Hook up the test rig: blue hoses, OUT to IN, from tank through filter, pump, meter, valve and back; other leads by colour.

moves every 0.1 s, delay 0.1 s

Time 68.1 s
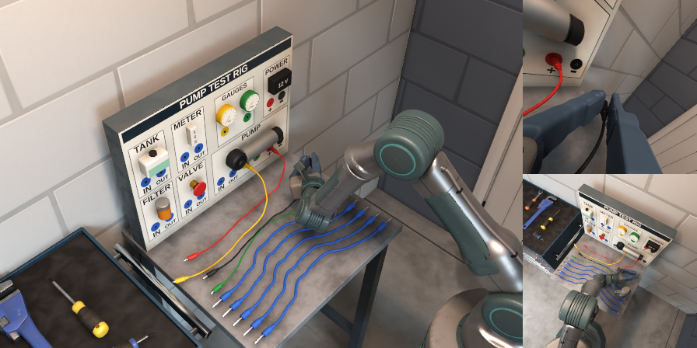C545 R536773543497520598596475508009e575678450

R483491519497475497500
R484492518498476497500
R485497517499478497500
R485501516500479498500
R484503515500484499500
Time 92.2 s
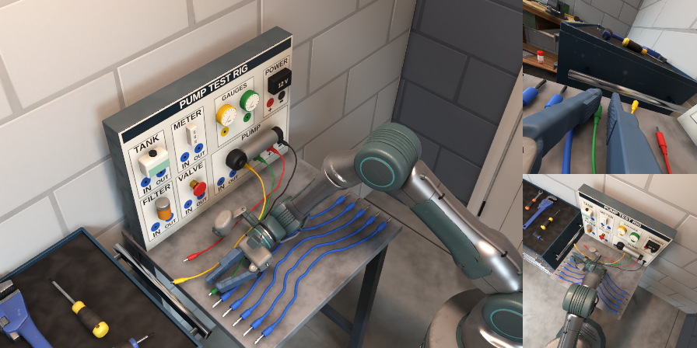C545 R470787443424529442437489577015e564690451

R501504501
R501506501
R501507500
R502498499
R502498499
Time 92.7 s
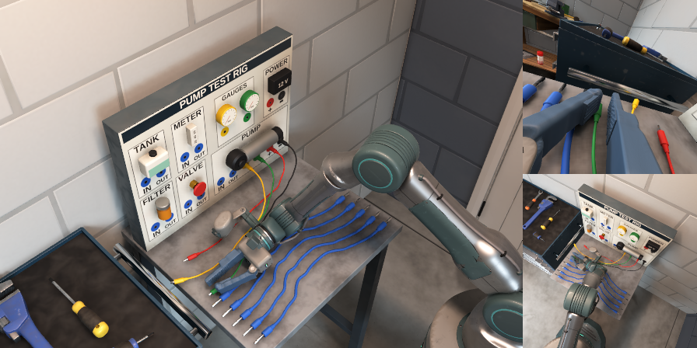C545 R469788443424529441437490577014e563691451

hold
R501499500
hold
hold
R502498500
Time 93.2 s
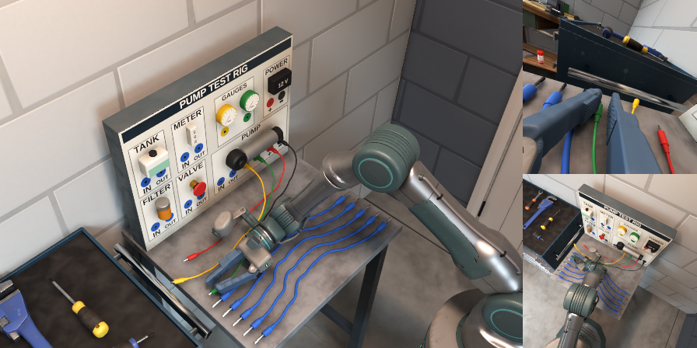C545 R469788443424529442437490577015e564690451

R502497501
R501496501
R501494500500500500513
R501491500
R500487502500500500529
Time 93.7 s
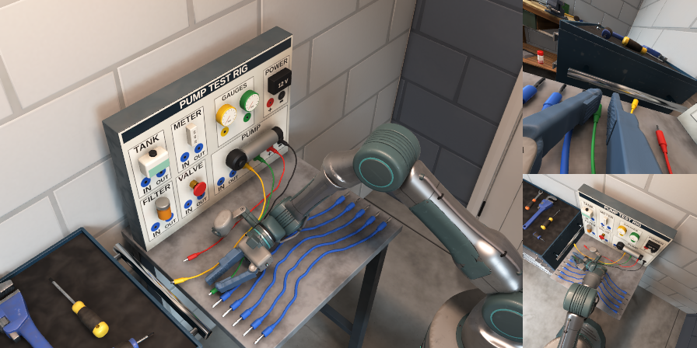C545 R469787443424530442437490577015e564690451

R497486505
R495487507
R497492505
hold
hold
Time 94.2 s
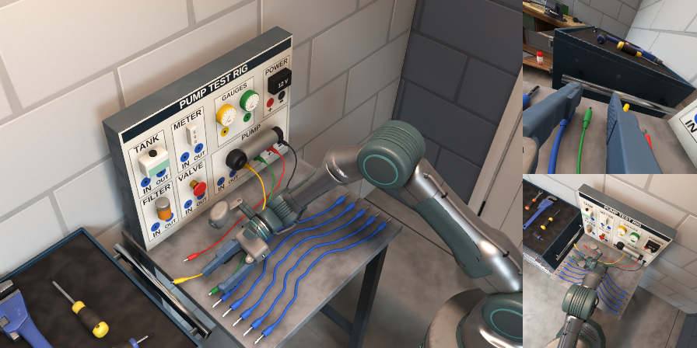C545 R467781445425530442437490577044e566688450

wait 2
R504499498501499497494
R506501495503497492481
R510502491506496486500
R512503489508496481466
R515504487512497479500
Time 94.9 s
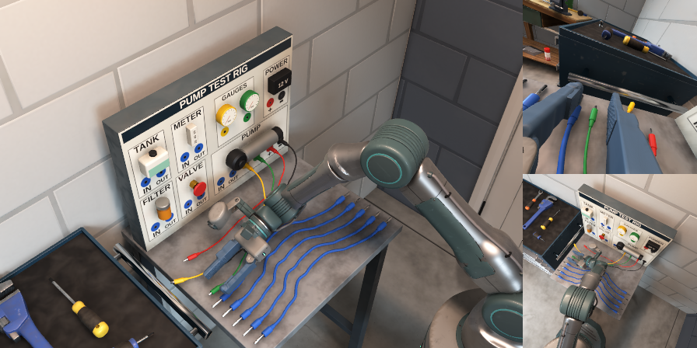C545 R470782443431541441433494574044e567684448

R515506489515499479460
R513507491514500483460
R510510494510500488477
R506512497506500494500
R501513500
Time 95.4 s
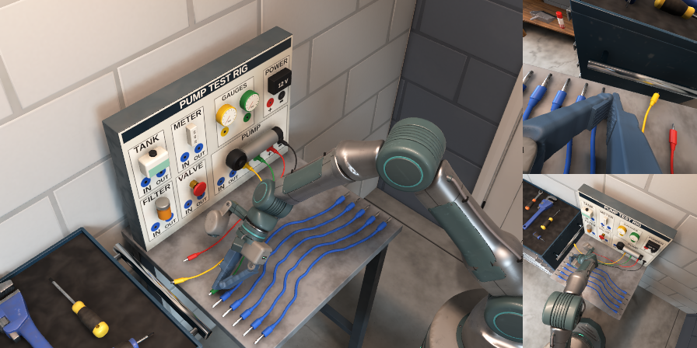C545 R476787438450572452431500572000e571676437

R496508506
R491501512
R490494513
R490491510499500501510
R492485506495500505500
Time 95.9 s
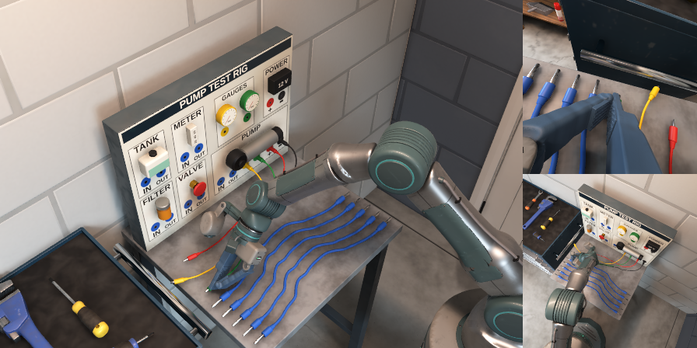C545 R473790442452574454431500572000e568679439

R494482504491499510523
R492486506487500516500
R490493509486501520512
R489496510487503522500
R490496509490504521504
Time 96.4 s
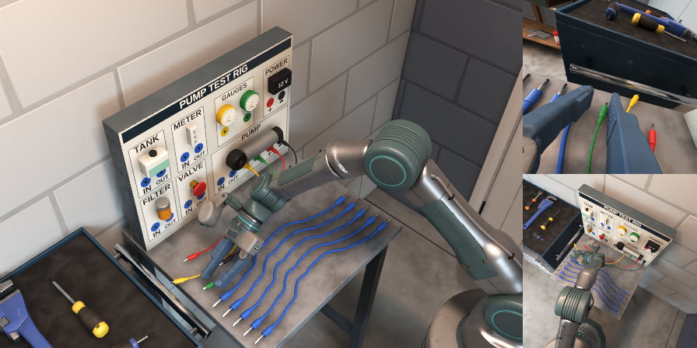C545 R467784446438554442431498572035e566684447

R493497507494504516500
R496497504496503511500
hold
hold
hold
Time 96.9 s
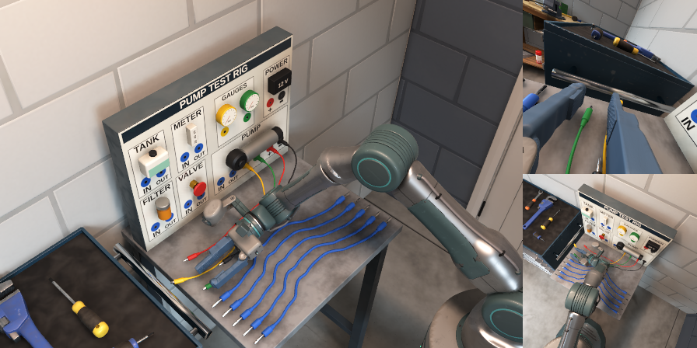C545 R463783449425530441436489576039e564692452

hold
hold
R503501499500504501494
R506503497500507500500
R507505496500507500500
R506507497500506500500
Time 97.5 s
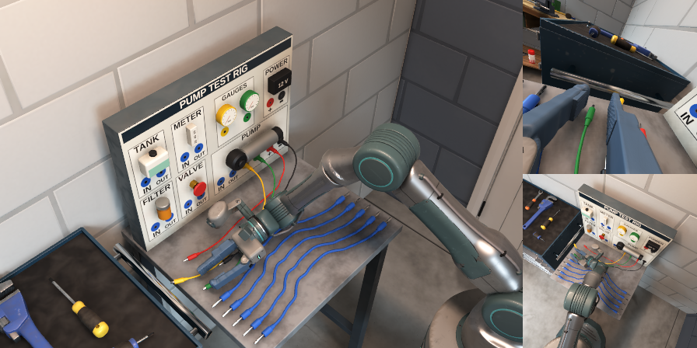C545 R465784448421529446442489580033e564690451

R505508498500505500500
R504506498500503500500
R503503498
R502500499500501500500
hold
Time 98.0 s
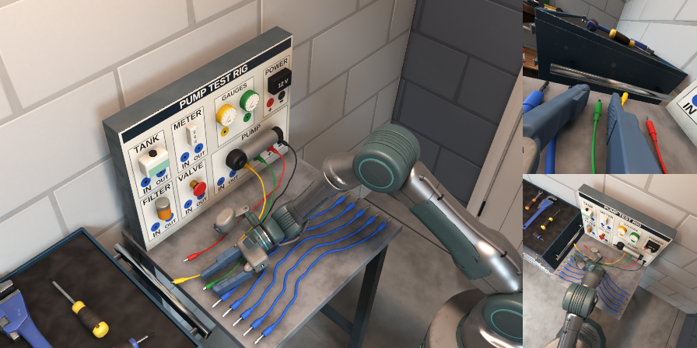C545 R466788447418529452447489584033e564690450

hold
hold
R501500498500499500484
R501501496
R501502495
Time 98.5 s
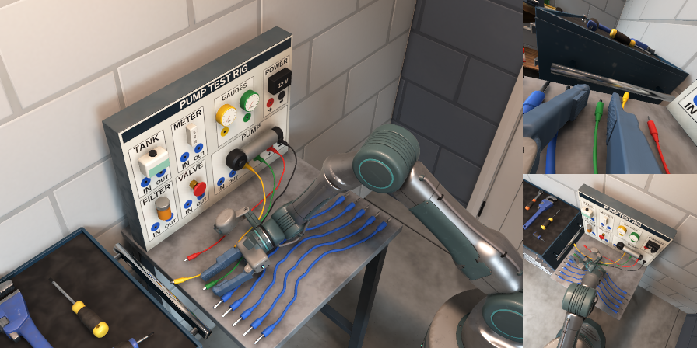C545 R466788447418529451447490584033e564690450

R502502496
R502502498
R502502500
R501503500
hold
R501503500501500500483
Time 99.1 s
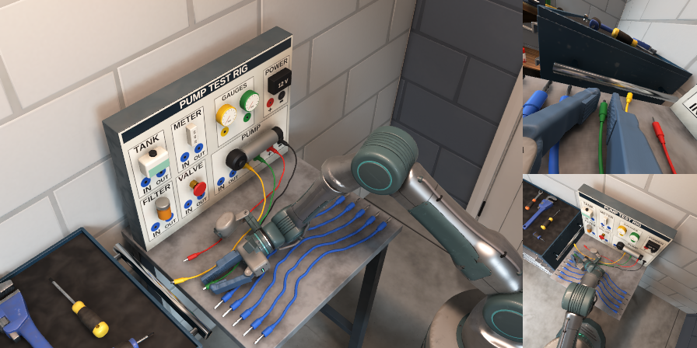C545 R466789445418529451447490584017e563691450

hold
hold
R501503502
hold
hold
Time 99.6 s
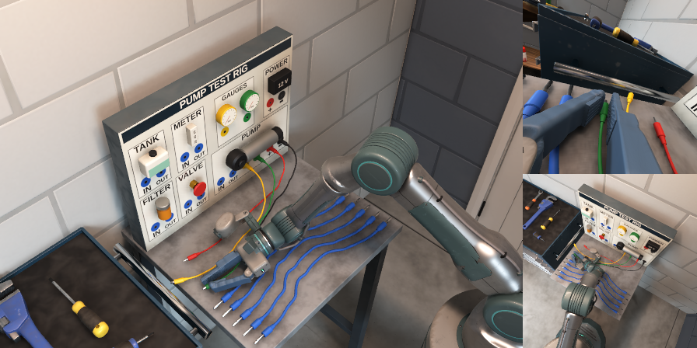C545 R466790445418530451446489584009e563691450

hold
hold
R501498502
R502491502501500499500
R503477504505500494500
R506465508511501488500
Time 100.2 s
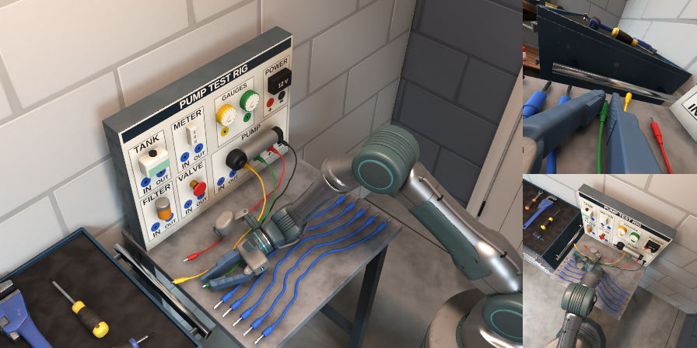C545 R466786446419534452446489583009e565686448

R511463520515505484500
R516467533516510483500
R517472539516513484500
R517475540516514485500
R517476539516515487500
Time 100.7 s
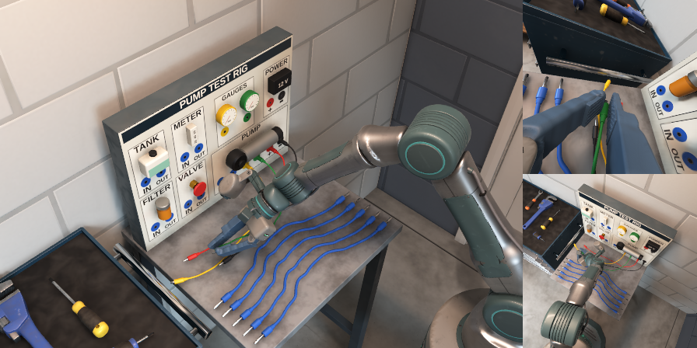C545 R473771460427564476455480587009e580669439

R517475539517516490500
R517473541518518496500
R517471544518519501500
R518470545517520504500
R519469545517519506500
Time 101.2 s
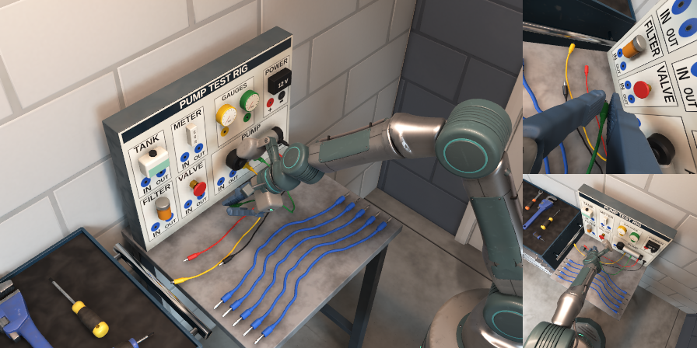C545 R481756483432571521482456588009e593659430

R519470544517518506500
R520472544517518506500
R520473543517518508500
R519471542517516509500
R518472540515513512500
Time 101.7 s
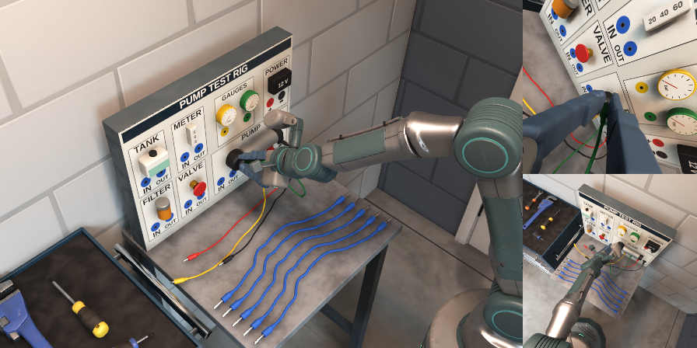C545 R491740507438548562516431571009e599655427

R516475539513511515500
R513483539511511514500
R510492537508512511500
R503499531505511506500
R496502523502508502500
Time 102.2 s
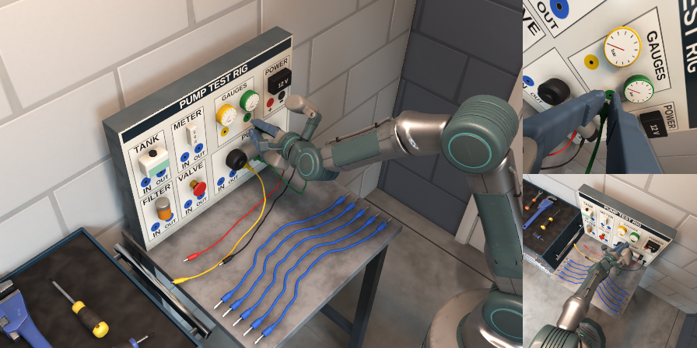C545 R497731528446521581546426550009e595658432

R494502514500505500500
R495500507
R498499502
hold
hold
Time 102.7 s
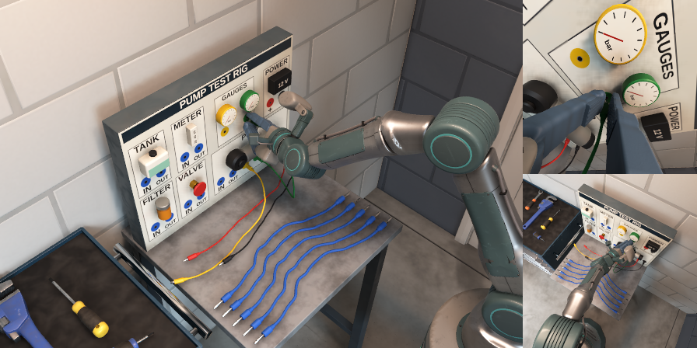C545 R494732534451520585549426546009e590662436

hold
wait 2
R501499500
R500499502500499500500
R499499503
R498499503
